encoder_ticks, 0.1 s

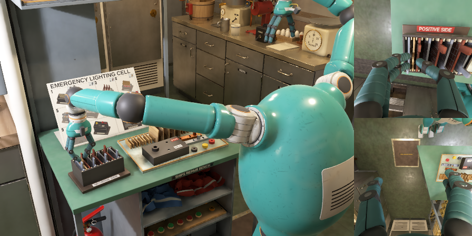R joints 156 79 -104 92 135 -115 -44, 329 -270 457, 0 0 -100, 0 100 0, 126, tips 0 -75 146, 12 74 147, -12 74 147. L joints 99 90 -106 65 -69 79 -97, 448 607 115, -1 6 -100, 2 -100 -6, 11, tips 0 15 145, 12 -14 146, -12 -13 146. Torso joints 482. Base. Camera -717 938 843, 75 -49 -45, -55 -83 -1
3817,2952,869,3091,3585,745,1549,126,0,-75,146,12,74,147,-12,74,147,3172,3072,842,2793,1259,2942,939,11,0,15,145,12,-14,146,-12,-13,146,482,0,0,2048

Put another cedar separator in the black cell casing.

3817,2953,869,3091,3585,745,1548,126,0,-75,146,12,74,147,-12,74,147,3205,3075,854,2816,1244,2977,970,12,0,15,145,12,-14,146,-12,-14,147,482,0,0,2048
